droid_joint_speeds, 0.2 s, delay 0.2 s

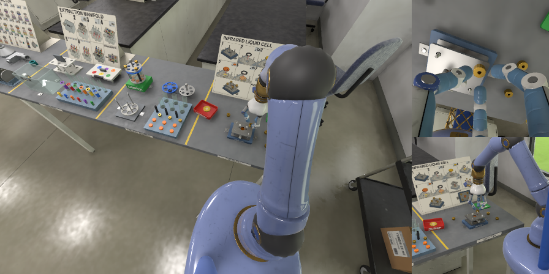R joints -21 30 -22 105 15 48 99, 510 34 86, 0 0 -100, -28 -96 0, 27, tips 0 -20 147, 20 13 148, -18 10 147. Torso joints 528. Base. Camera 8 164 702, 52 10 -85, 18 -98 0

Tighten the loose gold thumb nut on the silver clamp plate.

[0.15, 0.10, 0.18, 0.03, -0.02, -0.14, -0.63, 0.83, 0.000, 0.000, 0.000, 0.000, 0.000, 0.000, 0.000, 0.000, 0.000, 0.000, 0.000, 0.000, 0.00]
